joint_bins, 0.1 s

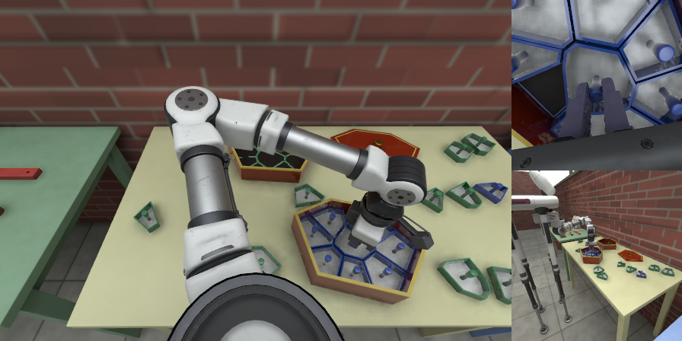R joints -23 99 91 136 85 83 11, 474 -235 64, -1 0 -100, -83 56 1, 14. Torso joints 616. Base. Head 0 50. Camera 247 0 583, 65 0 -76, 0 -100 0

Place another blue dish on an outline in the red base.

128 128 128 128 128 128 128 0 128 128 128 128 128 128
